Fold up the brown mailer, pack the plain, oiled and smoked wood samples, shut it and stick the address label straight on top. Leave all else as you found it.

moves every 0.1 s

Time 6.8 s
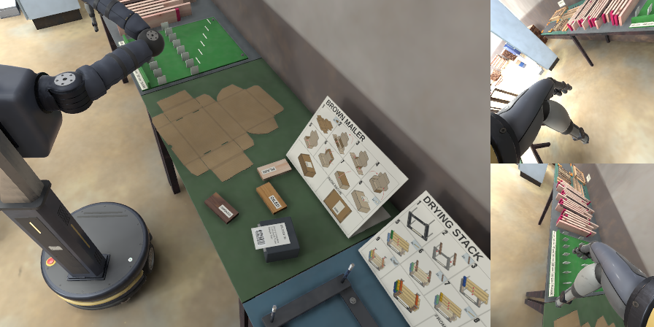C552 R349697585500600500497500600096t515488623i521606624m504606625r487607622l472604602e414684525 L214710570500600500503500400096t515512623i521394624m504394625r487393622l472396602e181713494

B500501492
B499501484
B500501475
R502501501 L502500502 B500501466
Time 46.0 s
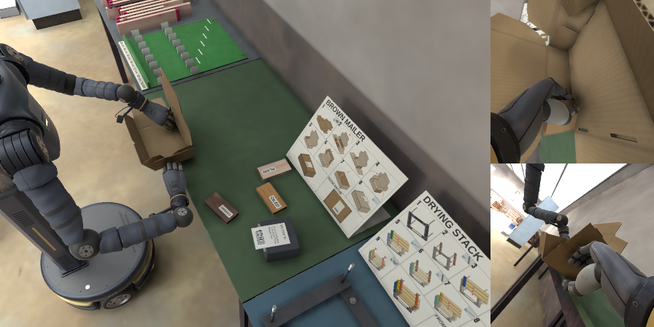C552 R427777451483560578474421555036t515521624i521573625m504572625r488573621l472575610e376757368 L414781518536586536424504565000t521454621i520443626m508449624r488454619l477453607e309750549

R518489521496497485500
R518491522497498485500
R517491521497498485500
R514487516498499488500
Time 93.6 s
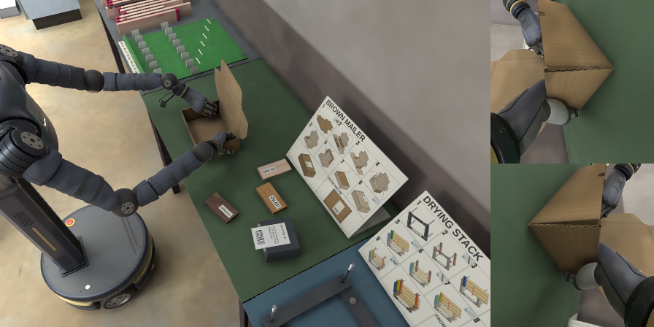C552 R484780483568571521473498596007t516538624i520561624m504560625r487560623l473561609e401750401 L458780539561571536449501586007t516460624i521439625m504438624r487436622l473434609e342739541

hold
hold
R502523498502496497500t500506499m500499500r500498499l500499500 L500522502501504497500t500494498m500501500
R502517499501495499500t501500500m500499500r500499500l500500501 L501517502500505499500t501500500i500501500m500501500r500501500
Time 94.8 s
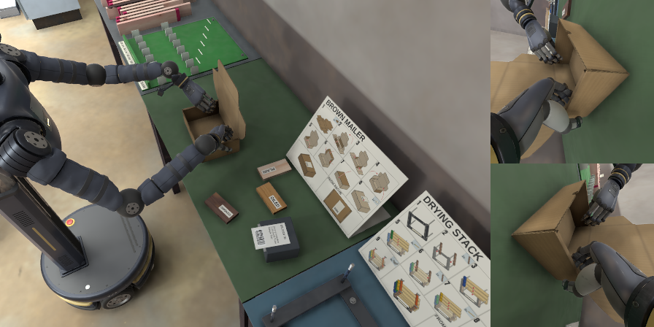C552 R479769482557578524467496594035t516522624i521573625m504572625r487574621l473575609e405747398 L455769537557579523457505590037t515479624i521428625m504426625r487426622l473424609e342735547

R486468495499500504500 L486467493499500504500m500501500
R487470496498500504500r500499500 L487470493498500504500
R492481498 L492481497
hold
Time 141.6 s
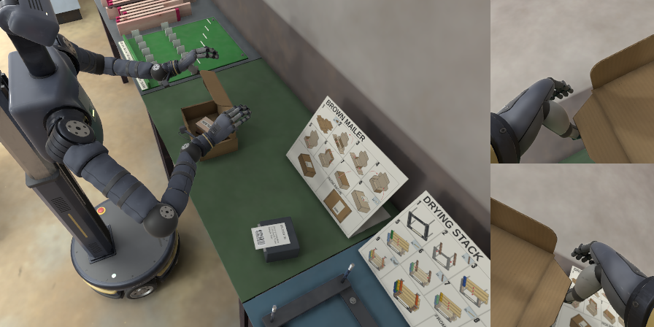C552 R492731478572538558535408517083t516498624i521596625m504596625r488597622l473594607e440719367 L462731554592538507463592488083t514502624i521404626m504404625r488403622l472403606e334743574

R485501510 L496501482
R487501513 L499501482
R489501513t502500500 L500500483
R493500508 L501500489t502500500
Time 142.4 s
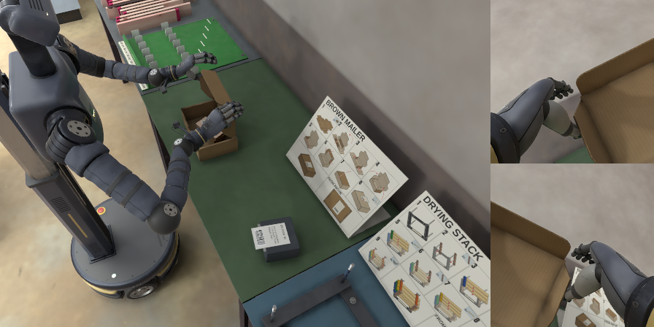C552 R487731483572538557536408516083t516498625i521596625m504596625r488597622l473594607e441723371 L462731546592538506463592487083t517502625i521404626m504404625r488403622l472403606e335745572

R500497502501495505500t499511501i500494501 L502498499496505503500t498490501i500504500l500502501
R501496503500490509500t500527500i500486501m500492500 L502495497493509506500t500474500i500512501m500507500
R500494504500488511500t502538496i500480500m500489500 L502494496492511508500t502463496i499518500m500511499
R500494505501487512500t503525496i500486499r500497500l500498501e503481490 L502495496492512509500t502475497i500514500r500503500l500503501
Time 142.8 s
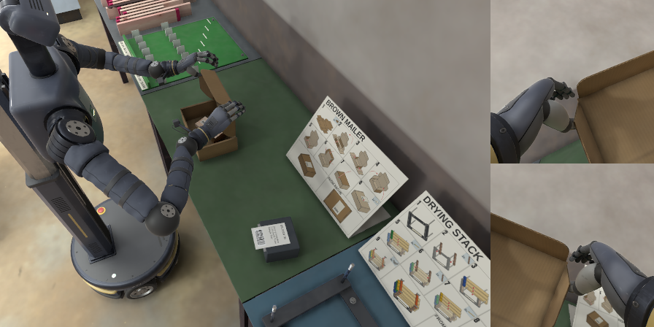C552 R486730484560546566544413521047t514522625i521581626m504588625r488594622l472595607e441718368 L463730545589546492454587485049t514479625i521417626m504412625r488406622l472405607e336738578

R500496505500486511500t502479499i500509499m500503500 L503497497493513508500t501520499i500493499m500497500
R501499505499486509500t503465500i500515499 L504499497495514508500t502534501
R501501506499485508500t504465499 L505501497495515507500t504534499
R502503506498484508500t507478498i500504500 L505503498496515507500t506521497l500501501
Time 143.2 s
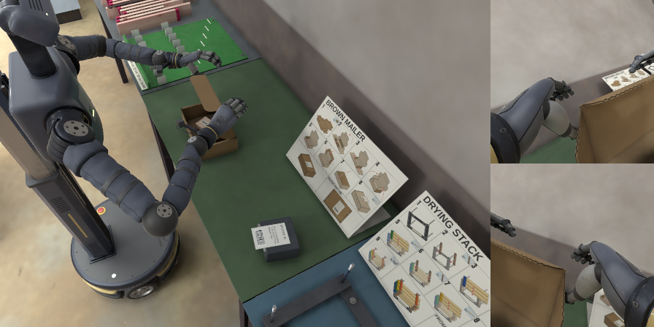C552 R486729487534555577551421534079t511496623i521590625m504590625r488591622l472592608e442712364 L464730543577555467440579490078t512503623i521410626m504410625r488409622l472407608e338727586

R503504506498484508500t508488498 L506504498496515507500
R503504506498485508500t506502501i500494501m500496500r500496500l500496501 L506504498496515507500t504498501i500504500m500504501r500504500l500507501
R500507505499485509500t504516502i500494500m500495500l500495501 L503505498495515507500t502484502m500505500r500505500l500507501e511489504
R498509504500485509500t503517502m500495500r500496500l500494501 L501507497494515507500t502483502i500505500m500505500r500505500
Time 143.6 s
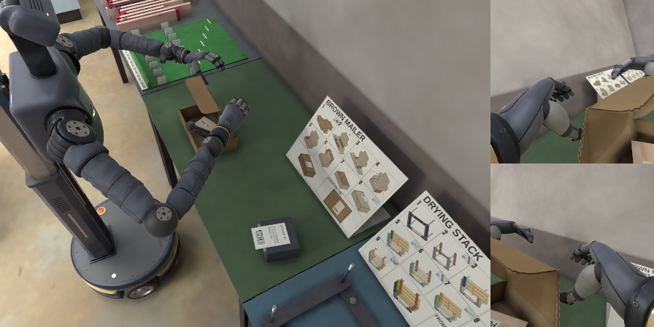C552 R486731489511560580550428547074t512497623i521586626m504587625r488588622l473589609e441715365 L465731541563559450431573499074t514502624i521413625m504413625r488412622l473414609e343719589

R498510502500486509500t503514501i500496500m500495500r500495500l500496500 L500508497494515507500t501487501i500505500m500505500r500505500
R498508501500487508500t502509501i500493500m500495500r500495500e492529515 L499507499495513505500t501491501i500507500m500505500e510509494
R498505501501492505500t503524498i500484499m500490499e495517510 L499504500497508503500t502476497i500516498m500510498e506509494
Rt505537491i500479496m500488497e498506504 L499502500t503462490i500522496m500512497e502503498
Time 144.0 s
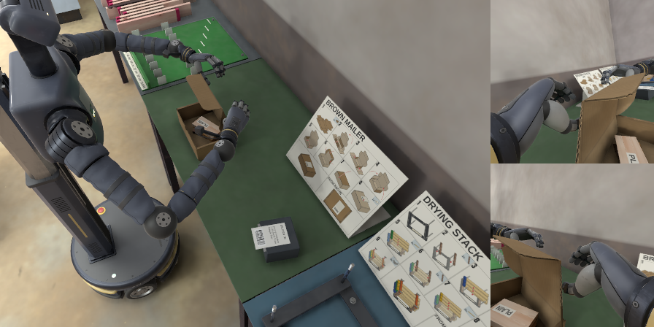C552 R485734489489560580548433556045t513517624i521576625m504580625r488583622l473584609e438727370 L465735540547559435426567508046t515483625i521423625m504420625r488417622l473415609e347722587

Rt502494500i500506500m500502500 Lt500506500i500494501m500497501
Rt500479502 Lt499523503i500486502m500493502
Rt499472504 Lt499529504
Rt500482500 Lt500510500
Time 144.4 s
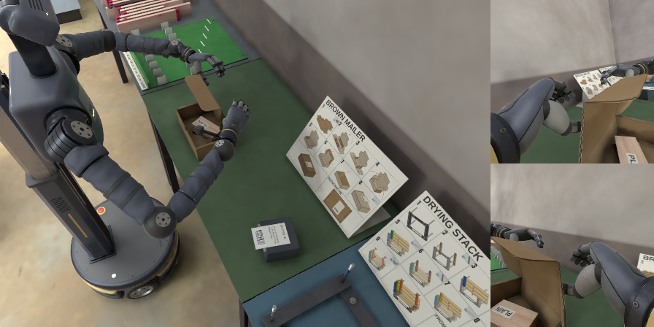C552 R485734489490559580549433556053t514513624i521582625m504581625r488583622l473584609e438727370 L465735540547559435426567508057t515490625i521418626m504418625r488417622l473415609e347721587

Rt501487500 Lt500501500
Lt500498500
Rt503494500 Lt500498500
Rt503496500
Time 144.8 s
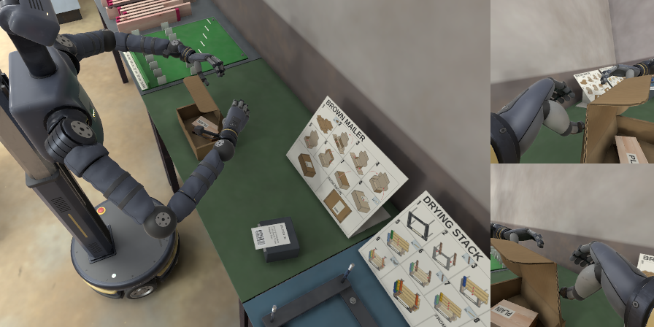C552 R485734489490559580548433556060t514507624i521582625m504582625r488583622l473584609e438727370 L465735540547559435426567508056t515489624i521418626m504418625r488417622l473415609e347721587

Rt503498500
R500501498500500499500t503492499i500506500m500507500r500506500l500506500 L499500502500499499500t500504500i500496500m500495500r500496500l500496500
R505505489502502494500t504483498i500514500m500514500r500514500l500510498 L493499513501494496500t500512500i500487500m500487500r500488500l500490498
R511509478505506489500t503482498 L486499524502488493500t500513500i500487500m500487500r500487500l500490497e470518495
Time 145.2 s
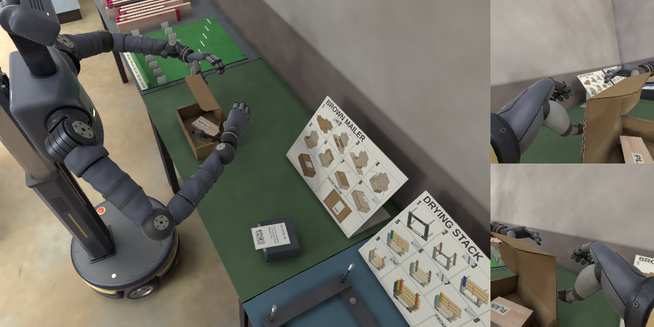C552 R487736486495558581545429554081t516496623i521592626m504592625r488593622l473592608e436729370 L463734544554558439429570504072t515496625i521409626m504409626r488409622l472407608e345723587

R511511476506509487500t502487499l500506498 L483499526503485491500r500492500e466524491
R509511480506510487500t500499500 L484500521504485491500t501506500l500497499e468523488
R508511485505512488500t498507501 L487502516505486492500e473522486
R506512488505513489500t498509501 L488504513505486492500t500501500e476522484
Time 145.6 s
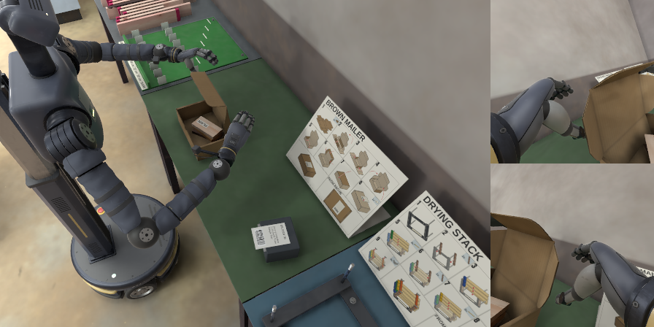C552 R492741478519550585538417540087t516494624i521596625m504595625r488596622l472597606e422743370 L457734554573553457439579494084t515504625i521404626m504404625r488404622l472403606e331732582

R503510492504513490500 L490504510506485491500t500499500
R501508494503514490500 L491504506506485492500
R499504496503515491500 L493504504505485493500
R498501498503515492500 L495503503505485493500
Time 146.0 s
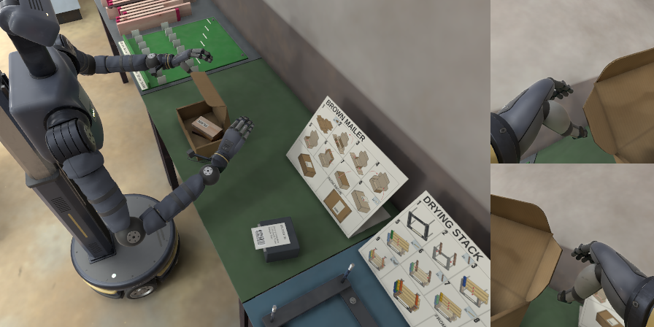C552 R493743475544541580533410528083t515497624i521596625m504595625r488597622l472597606e408756378 L454736557586547480451586488083t515503625i521404626m504404625r488404622l472403606e323743573

R496496499501515494500 L496502503506485493500
R495490500500516495500 L496501502506484494500
R493482501500517497500 L496498501506484495500e498519474
R492479501499516499500 L496495501505485495500
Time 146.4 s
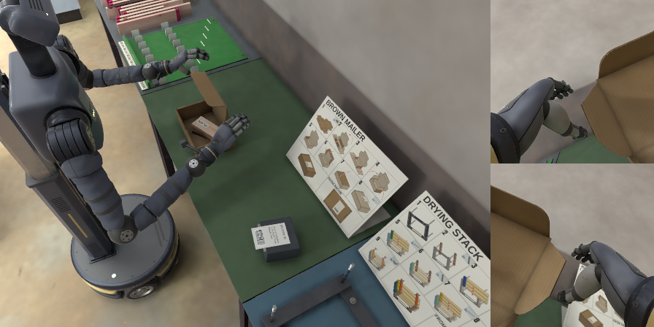C552 R491737475565537566533408519083t515497624i521596625m504595625r488597622l472597606e399761382 L452735559592539506462591486083t515503625i521404626m504404625r488404622l472403606e321753561

R495486500499510500500 L498497501503491497500
R499496499
R500500500
L500500501
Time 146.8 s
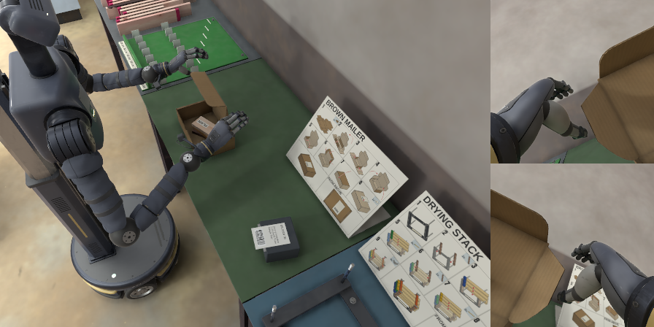C552 R491735474569538562535408518083t515497624i521596625m504595625r488597622l472597606e402759379 L452735560592538511464592485083t515503625i521404626m504404625r488404622l472403606e321756557

hold
hold
R501500501501501502500t500511500i500491500m500491500r500492500l500496502 L501500500498499500500t500492500i500507500m500508500r500508500l500505502
R501500501502501503500t500513500i500488500m500488500r500489500l500493503e504498499 L501500501496498500500t500489500i500511500m500512500r500511500l500509503
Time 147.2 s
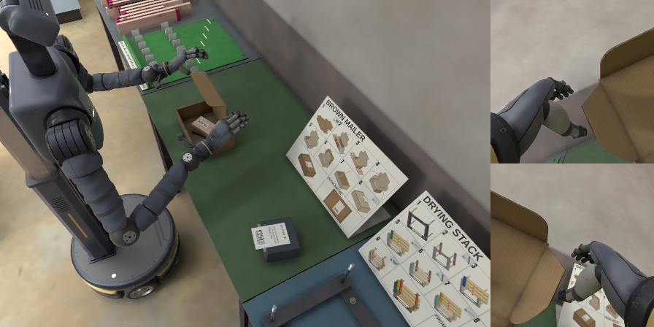C552 R491735475568538562536408517072t515503624i521590625m504590625r488592622l472595607e402758379 L452735560592538511464592483074t516498625i521409626m504409625r488409622l472406607e321756557

R501499501503501503500t500507500i500489500m500489500r500489500l500492503 L501499501496498500500t499489500i500511500m500511500r500511500l500508503
R501499502503502503500t500505500i500495500m500495500r500496500l500494502 L501499500496498500500t500496500i500501500m500501500r500505500l500506501
R501499502503502503500t500506500m500499500r500497500l500495500 L501500500496498500500t501481498i500509499m500505499r500503500l500504500
R501499501502502502500t500515500i500494500m500498500 L502500501496498500500t500499500i500501500m500501500r500501500
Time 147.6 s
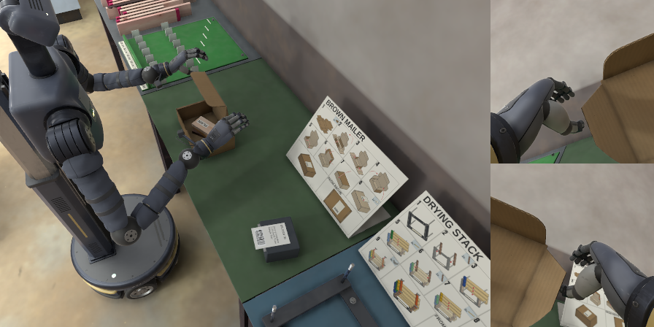C552 R491735475568539562541409512055t515512624i521583625m504583625r488584622l473586609e403759380 L452735560592539512465591476050t516483624i521419625m504417625r488417622l473415609e322755557

R501499501502502502500t500504500i500497500 L502499501496498500500t501483498i500511499m500508499
R501499502503502503500t500496500i500501500m499500500 L501499501496498500500t499507500i500498500m500500501
R501499502503501503500m500501500 L501499500496498500500m500499500
R501499501503501503500m500501500e504499500 L501499500497498500500
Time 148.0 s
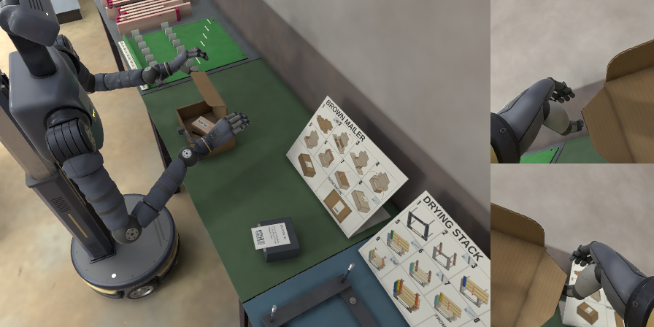C552 R492734476568539562545411507055t515512624i521582625m504582625r488583622l473586609e403759381 L453734561591539512466589470054t515487624i521418625m504418625r488417622l473415609e323756558

R497500502502502503500 L500500496497498500500
R493500504502502503500 L498500491496498500500
R490501505502501503500 L496501487496498501500
R488501506502501503500 L495502485497499501500
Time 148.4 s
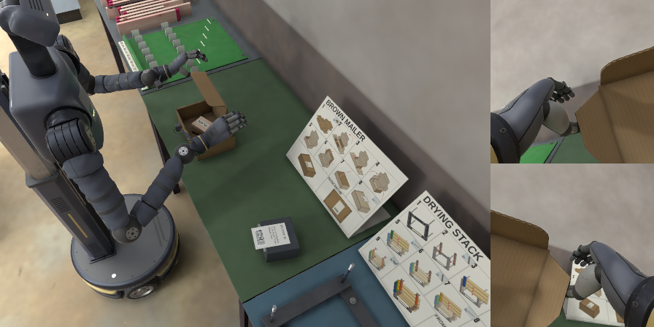C552 R489735477568540562549413504056t515511624i521582625m504583625r488583622l473586609e403760382 L452734557591540513466587464056t515489624i521418625m504418625r488417622l473415609e324757556

R487501507501502503500 L496501484497499501500
R487501509501502504500 L497501483496498501500
R487501510501503505500 L499501483496497502500
R488501511501503506500t501499501 L501501483496497503500t502500500e508506490
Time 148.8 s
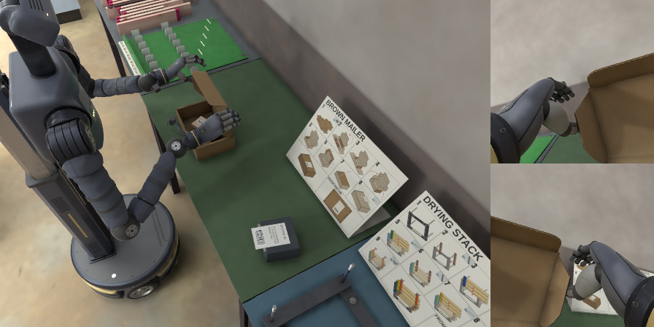C552 R483735481567544560555416500056t514511624i521582625m504583625r488583622l473586609e400762385 L451735549589544513465584458056t513489624i521418625m504418625r488417622l473415609e324759553

R490501513500502506500 L504501483496498504500t502500501e511505492
R491500513499501505500 L505500484496499504500t503500501e513504495
R495500509499500503500t502500500 L503500491497500503500e509502497
R498500504 L501500497499500501500e503501499
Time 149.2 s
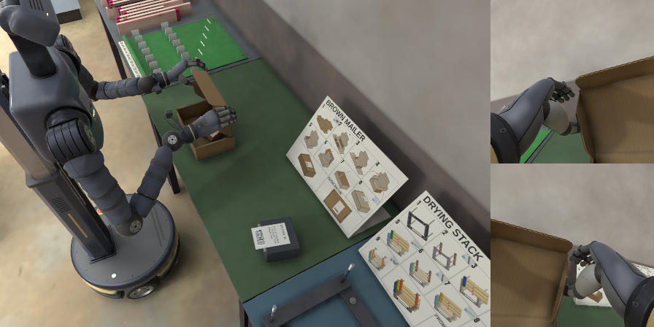C552 R480736485565549558560420500055t512512625i521582625m504583625r488583622l473586609e401763390 L452736544587549512462580454056t513489625i521418625m504418625r488417622l473415609e329760550

Rt504498500 Lt504500500e501500500
Rt505498500
Rt506498500 Lt505500500
R500500500501499501500 L500500500499501500500
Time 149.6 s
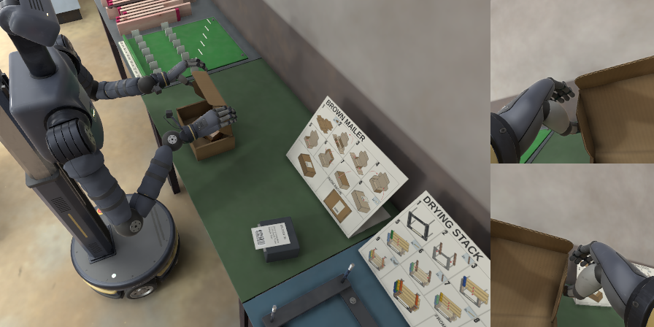C552 R480736486565549558560420500056t512512624i521582625m504583625r488583622l473586609e402763390 L452736544587548512462580454057t513489625i521418625m504418625r488417622l473415609e329760551

R500500499504494503500t506498500 L501499501495506499500
R501499499506489504500t506498500 L502499502491512497500t505500500
R502499499508486505500t506498500 L502500502490514497500
R502500499508486506500t507498500 L502500502489515497500t506499500
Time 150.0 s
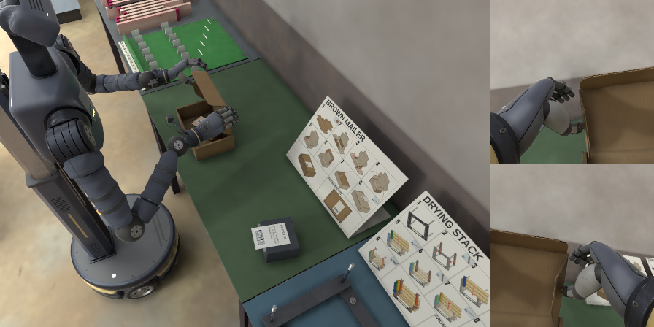C552 R480736486553547571564423503057t514511624i521582625m504583625r488583622l473586609e405759383 L453736544588547494457576452057t514489624i521418625m504418625r488417622l473415609e326756557

R502500499508486506500 L502499502489515497500e494484522
R502500499507486506500 L503500501490515498500e497481524
R502500500505485505500 L504500500492516499500t505499500e500480525
R503500502504483504500 L504500500495517499500e503480524
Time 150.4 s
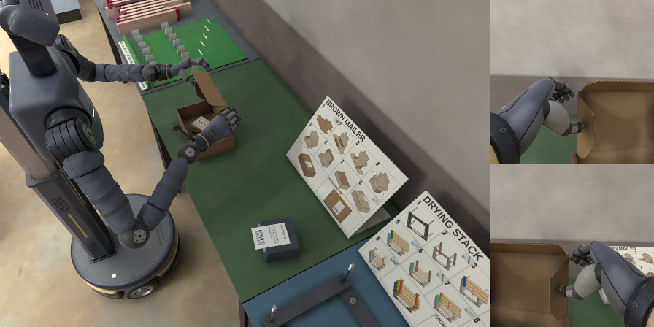C552 R480736486528543586569429513058t517510624i521582625m504583625r488583622l473586609e412752374 L454736544584540464446570454056t516489624i521418625m504418625r488417622l473415609e325748568

R503500503503482504500t503500501 L504500500496517500500e505481521
R503499503502483503500t502501501 L504500499497517500500
R502499504500483502500 L504499499499517500500t503500500
R500499505498483500500t501502500 L504499498501516501500e512488512
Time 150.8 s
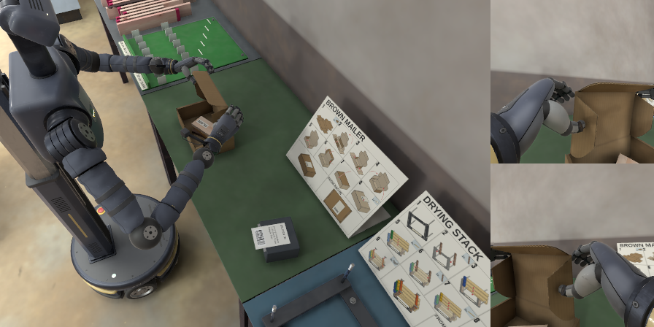C552 R480736488506542591567431528058t517509625i521582625m504583625r488583622l473586609e425739367 L456736543573539444436569466056t517488624i521418625m504418625r488417622l473415609e328741576

R499499505495484497500t500502500 L503499496505515501500t502501500e513489510
R498498505493485495500 L502499494509515501500t501500500e514489510
R498497505492486494500 L502498494510515501500e516488510
R498498505493487494500t500501500 L502499494510514501500t500501500e516487509
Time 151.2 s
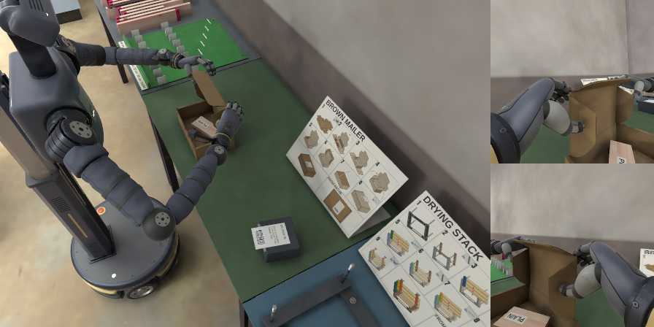C552 R479735490488551585553431549057t516510625i521582625m504583625r488583622l473586609e438723367 L456735540558548434430570490056t517489624i521418625m504418625r488417622l473415609e334736580

R499499503495491497500t500502500 L501499497506508501500e510492505
R499500501498497499500 Lt500501500
L500500499500500500500t499500500
Rt500502499
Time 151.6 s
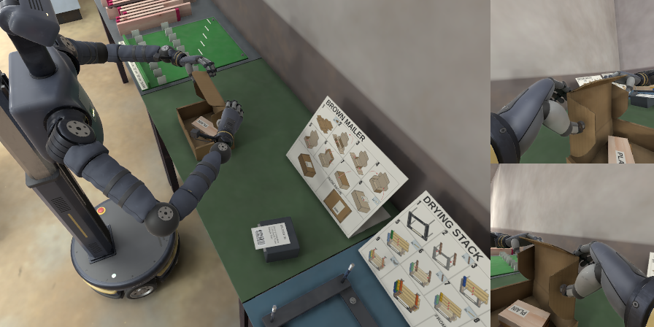C552 R478735490483555582547431556057t515511625i521583625m504583625r488583622l473586609e441718368 L456735540552552432428570499057t516490624i521417625m504418625r488417622l473415609e337733582

R499500501501500499500 L500501498501500499500t499500501
R493503499504501493500 L495503496503499493500
R486505496507503487500 L488505494506498487500
R483506494508504484500 L485506492508498484500t500499500
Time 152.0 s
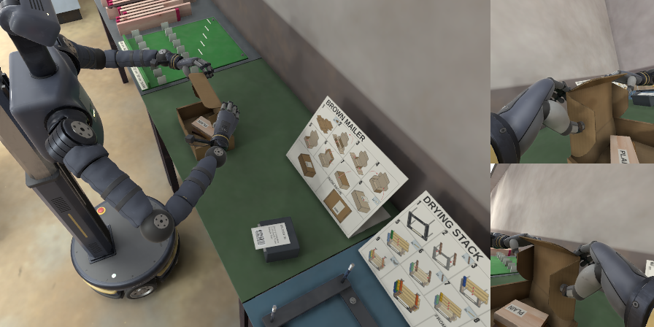C552 R475736489492551586539422550056t515511624i521583625m504583625r488583622l473586609e436725366 L453737538559550437438578503058t515490625i521417625m504418625r488417622l473415609e334739578

R484507493508504483500 L486506492509498484500t500496500i500503500m500501500r500504500l500503500
R484510494507503482500t500501501 L486509493509499484500t500489499i500506500m500503500r500506500l500506500
R485513493506501482500 L485512494508499483500t501482498i500510500m500505500e486527467
R484514493506500482500i501498500e469530506 L484513493508499483500t501486498i500508499m500503499
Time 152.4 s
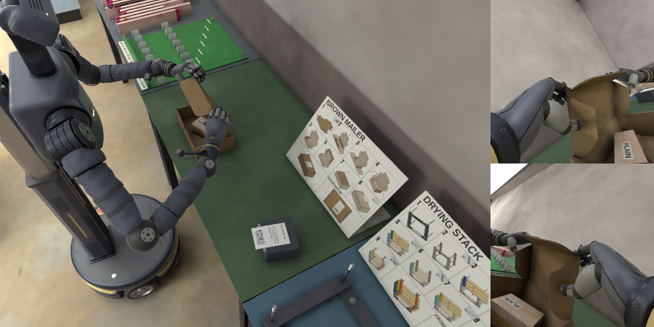C552 R469740486507542591517410540057t516511625i521584625m504583625r488583622l473586609e423739366 L447740535572541444459590514045t515481624i520420625m504421625r488422622l473420609e327750565

R485514494507500482500e470528508 L485514493509500483500t501491499i500509500m500505500r500504500l500504500
R485514494506500482500e474523507 L485514493509500483500t500496500m500504500r500507500l500507500
R486515494505500482500t499501500e477518506 L486515494510500484500t500499500i500506500
R487515494503500482500 L487516495512501485500t500501500i501504499m500501500
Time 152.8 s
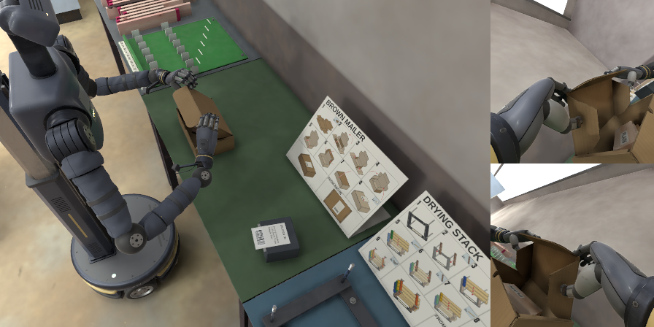C552 R462746483517531594492406532057t515510625i521583625m504583625r488583622l473586609e412749368 L441746533580531449481594528041t515480624i520423626m504425625r488429622l473427609e323759553

R489514494501500482500 L488515496513501487500t500502500i501503499m500499500
R492511494496501483500i500499500 L490512498514499492500i501502500
R494507495492502486500 L492507499515498496500t500501500
R496503497494501493500t500503500i499500500 L495503500510498499500t500501500
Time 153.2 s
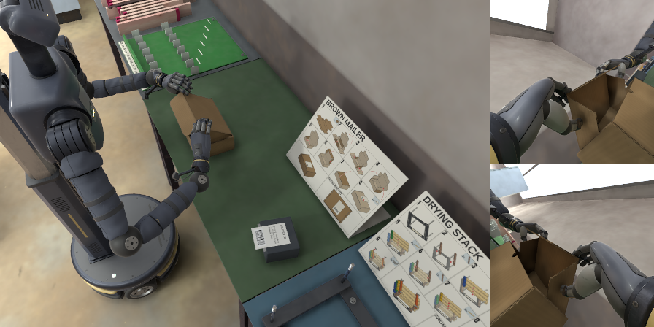C552 R460750481525531592473412538057t514510625i521582625m504583625r488583622l473586609e408749366 L437750532584532456490588546044t515483624i521422626m504424625r488429622l473427609e320760550

L498501500
R500500500500500500500t501500500 Lt500501500
Lt500506500i500495499m500493500r500488500l500488500
Lt500506500
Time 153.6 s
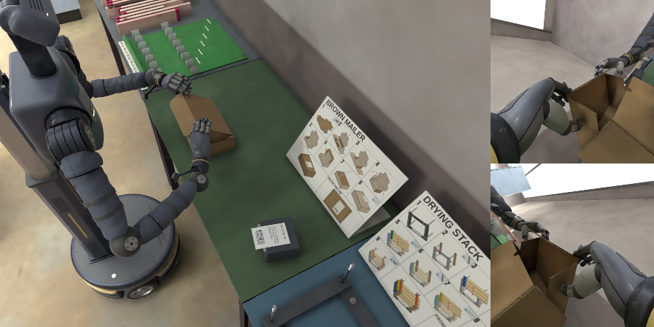C552 R459750480526533591471413539056t515512625i520582625m504583625r488583622l473586609e408749366 L437750532585533458489587548051t515486624i521419625m504421625r488423622l473420609e319759550

Rt500499500 Li500495499
Ri501501500 Li500498500
R502496496 Li500500501r500499500
R504489491499501501500
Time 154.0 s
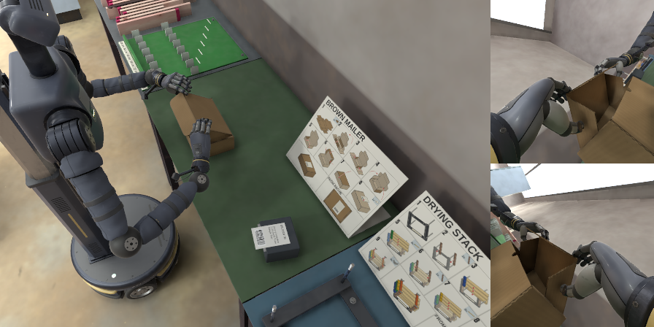C552 R460749479526533591472413540057t515511625i521583625m504583625r488583622l473586609e408748365 L437750532584533458489587548057t515489624i521416625m504418625r488417622l473415609e319759550

R505484492497506503500
R506482498495512506500 Li500502499
R507482506494514509500
R506482512493514510500 Li500502500
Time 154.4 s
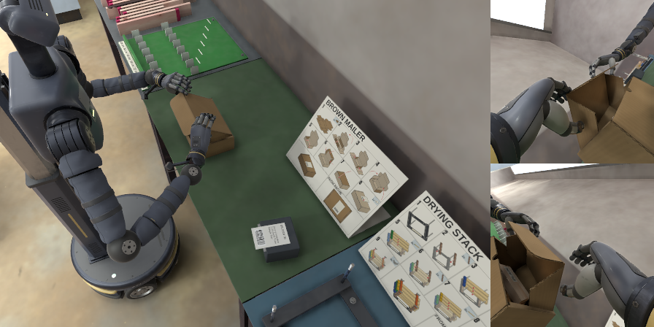C552 R463741479537543582489414550057t515511625i521583625m504583625r488583622l473586609e410743360 L437750532585533458490587548056t515489624i521417625m504418625r488417622l473415609e319759550

R506482516493515509500
R505484518494515509500
R504485519494514510500
R503487520493514510500
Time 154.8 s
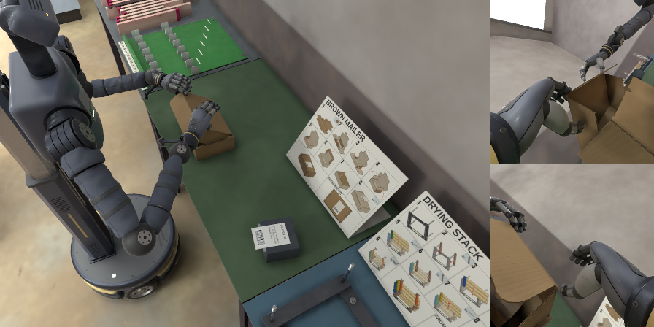C552 R465735487546557568513420558057t515511625i521583625m504583625r488583622l473586609e422735361 L437750532585533458490587548056t515489624i521417625m504418625r488417622l473415609e319759550

R501489521492513510500
R499490521491512511500
R497491519490512511500
R495492518490511511500
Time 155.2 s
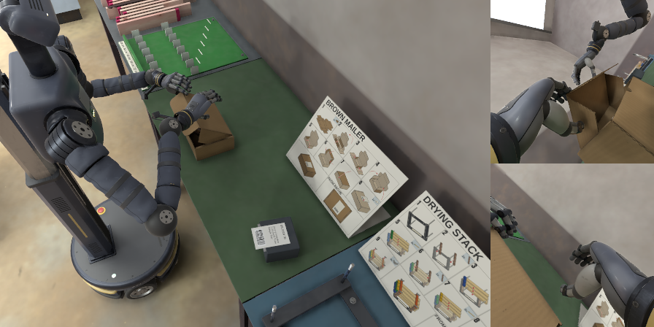C552 R465732494546571553534431564057t515511625i521583625m504583625r488583622l473586609e437732374 L437750532585533458489587548056t515489624i521417625m504418625r488417622l473415609e319759550

R492494518490511511500
R490496516489511512500
R487499514489510512500
R484502513489509512500
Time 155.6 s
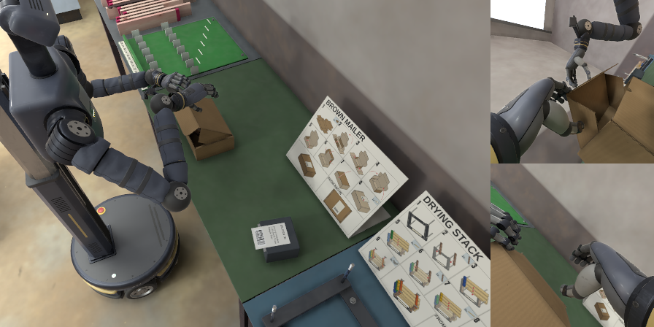C552 R459731502537587531557452566057t515511625i521583625m504583625r488583622l473586609e445732395 L437750532584533458489587548056t515489624i521417625m504418625r488417622l473415609e319759550

R480505511489509513500
R476509510490508513500e504499543
R473515510492508514500
R471519509493507515500
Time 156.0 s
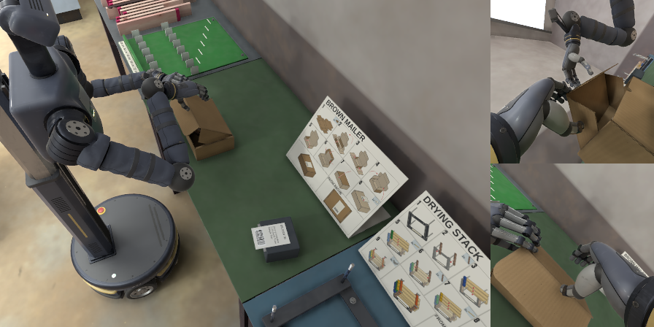C552 R449735505523596516571472564057t515511625i521583625m504583625r488583622l473586609e446733414 L437750532584533458489587548056t515489624i521417625m504418625r488417622l473415609e319759550

R478515506495504511500
R491506502498502505500
hold
hold
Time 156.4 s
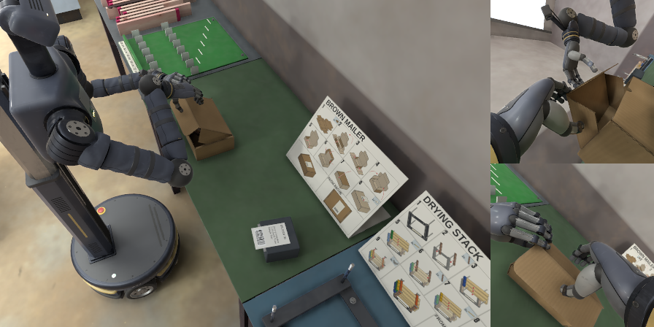C552 R442739506513598511577483562057t515511625i521583625m504583625r488583622l473586609e444736420 L437750532584533458489587548056t515489624i521417625m504418625r488417622l473415609e319759550

R501505501497500504500 L498498504
R501510502494500508500 L497495508t500495500i500501500m500504500r500504500l500505500
R502511502492500509500 L500494511502500503500t500488500i500499500m500512500r500512500l500513500
R502510501493500508500 L505494512503499507500t500488500i500499500r500512500l500513500
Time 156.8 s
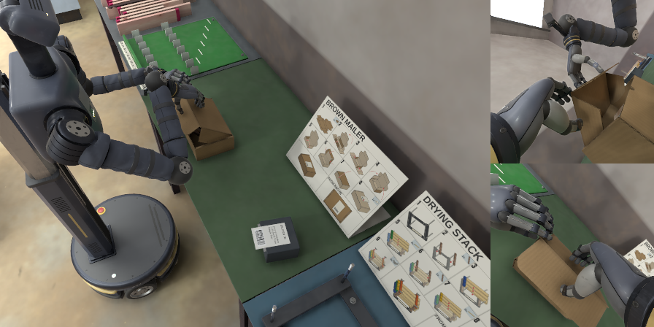C552 R443743507503600502578497563057t515511625i521583625m504583625r488583622l473586609e443736423 L436748536583537459486586549045t515481624i521417625m504425625r488425622l473425609e319758553

R501506501496500505500 L512496511505499511500t500489500m500512500r500512500l500512500e506481531
L519498509506499514500t500491500m500510500r500506500l500505500e513476538
L523500507507499516500t500492500m500505500r500506500l500505500
Ri499499500 L525503506507499516500t500498500m500504500r500505500
